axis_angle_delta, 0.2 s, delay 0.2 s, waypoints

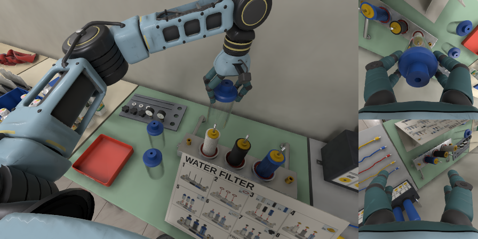R 375 -436 1254, 12 47 -88, 34 81 48, 112, tips 19 -66 131, 19 66 131, -19 66 131, -19 -66 131. L 512 69 1183, 0 0 -100, -50 87 0, 56, tips 19 35 130, 19 -37 131, -19 -36 131, -19 36 131. Base. Head 25 50. Camera 124 30 1507, 58 27 -76, 42 -91 0

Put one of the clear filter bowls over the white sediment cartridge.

right position: 0.0 0.0 0.0; rotation: -0.66 0.11 0.74 0.6; middle: 0.0 0.0 0.0; ring: 0.0 0.0 0.0
left position: 0.2 0.2 -3.2; rotation: -0.11 -0.08 -0.99 0.2; gripper: 4.1; thumb: 0.0 -2.1 -0.5; index: 0.1 3.3 -0.9; middle: 0.1 3.2 -0.9; ring: 0.1 -3.1 -0.9
base: 0.0 0.0 0.0
head: -0.2 0.1
